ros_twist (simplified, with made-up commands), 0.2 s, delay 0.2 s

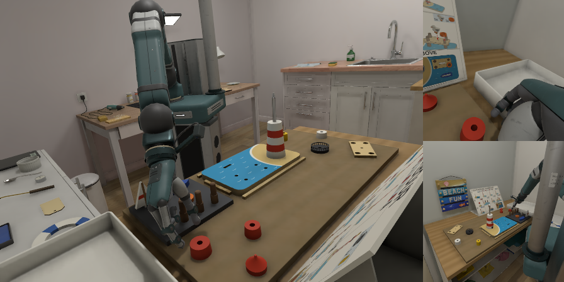R 659 376 922, 0 42 -91, 100 0 0, 32, tips 15 14 125, 15 80 126, 6 43 75. Base. Camera 1003 603 1239, -86 -39 -34, -37 92 -12

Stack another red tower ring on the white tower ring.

twist: {linear: {x: 0.000, y: 0.000, z: 0.000}, angular: {x: 0.00, y: 0.00, z: 0.00}}
gripper: {position: 0.032}
thumb: {thumb_x: 0.000, thumb_y: 0.000, thumb_z: 0.000}
index: {index_x: 0.000, index_y: 0.000, index_z: 0.000}
middle: {middle_x: 0.000, middle_y: 0.000, middle_z: 0.000}
cmd_vel: {linear: {x: 0.000, y: 0.000}, angular: {z: 0.00}}
